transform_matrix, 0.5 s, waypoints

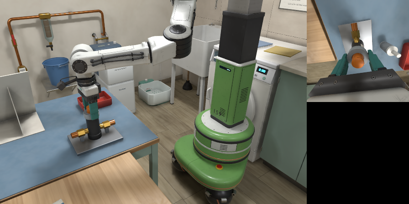R 852 118 929, 0 0 -100, 4 -100 0, 59. Camera 1068 933 1415, -46 -75 -48, -85 53 -1
matrix: 0.999 0.036 0.000 0.852 0.036 -0.999 0.000 0.118 0.000 0.000 -1.000 0.929; gripper: 0.059

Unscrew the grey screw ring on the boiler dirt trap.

matrix: 0.944 0.331 -0.001 0.852 0.331 -0.944 -0.001 0.118 -0.001 0.000 -1.000 0.929; gripper: 0.049
